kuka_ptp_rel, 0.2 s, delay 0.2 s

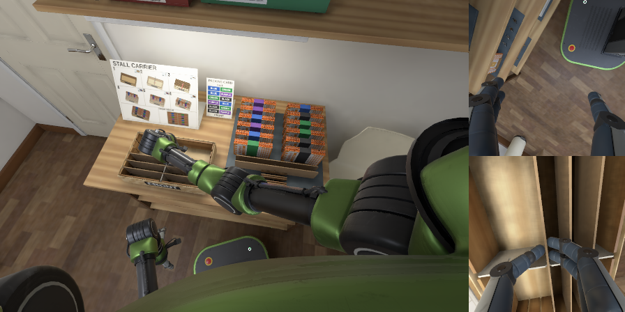R joints -41 34 52 -33 -72 -107, 568 138 77, -7 4 -100, -90 43 9, 3, tips 0 -12 144, 12 9 146, -12 9 146. L joints 6 -30 110 0 -110 0, 224 237 -14, 17 2 -99, -98 -10 -17, 126, tips 0 75 145, 12 -74 147, -12 -74 147. Torso joints 718. Base. Head -15 62. Camera 94 -15 904, 45 -12 -88, -26 -97 0

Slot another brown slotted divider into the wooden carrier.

R: PTP_REL {A1 0.53, A2 -2.09, A3 6.86, A4 0.70, A5 -3.74, A6 -3.08}
R: GRIP(12.9)
R: SET_thumb({thumb_x 0.0, thumb_y -1.0, thumb_z 1.0})
R: SET_index({index_x 0.0, index_y 1.2, index_z 0.1})
R: SET_middle({middle_x 0.0, middle_y 1.0, middle_z 0.0})
